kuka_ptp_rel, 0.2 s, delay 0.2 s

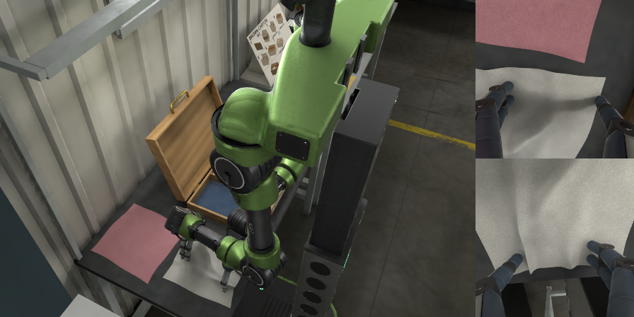R joints -76 -9 90 13 -43 159, 157 151 16, 0 -1 -100, 0 -100 1, 98, tips 0 -59 145, 12 57 147, -12 57 146. L joints -12 -16 96 40 -75 93, 341 96 16, 0 0 -100, 1 -100 0, 124, tips 0 71 146, 12 -70 147, -12 -70 147. Torso joints 812. Base. Camera -185 785 1357, 31 -61 -73, -89 -45 0

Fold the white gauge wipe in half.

R: PTP_REL {A1 0.00, A2 0.07, A3 -0.09, A4 0.00, A5 0.01, A6 0.00}
R: GRIP(126.1)
R: SET_thumb({thumb_x 0.0, thumb_y -2.4, thumb_z -0.8})
R: SET_middle({middle_x 0.0, middle_y 7.6, middle_z -3.1})
L: PTP_REL {A1 0.43, A2 -0.09, A3 -0.03, A4 0.12, A5 -0.16, A6 -0.48}
L: GRIP(126.1)
L: SET_thumb({thumb_x 0.0, thumb_y 1.0, thumb_z 0.1})
L: SET_index({index_x 0.0, index_y -1.1, index_z -0.3})
L: SET_middle({middle_x 0.0, middle_y 2.0, middle_z 1.0})
